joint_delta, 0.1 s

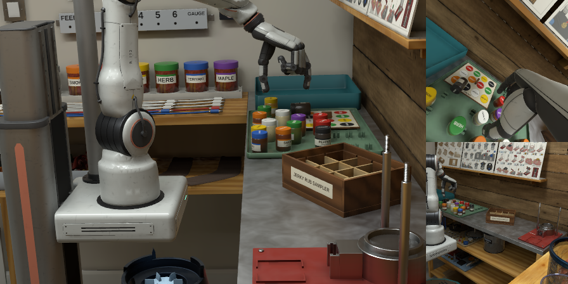R joints -52 -3 108 -56 64 51, 467 359 141, 5 -2 -100, 100 2 5, 66, tips 21 6 177, 21 124 178, 9 62 105, -14 57 94, -31 55 85. Torso joints 368. Base. Camera 410 -1591 509, -8 96 -26, 100 7 -4

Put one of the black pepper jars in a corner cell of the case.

R522500504567416419485t500510500i500488500m500500500r500500500l500500500 B500500500
